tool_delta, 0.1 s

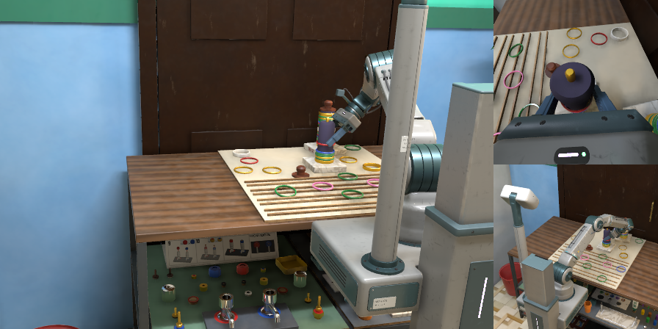R 289 491 1808, -68 71 -17, -25 0 97, 65. Base. Camera 599, 1 31 95, 100 -3 0

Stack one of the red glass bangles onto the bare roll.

R486500514500500500494 B500500500
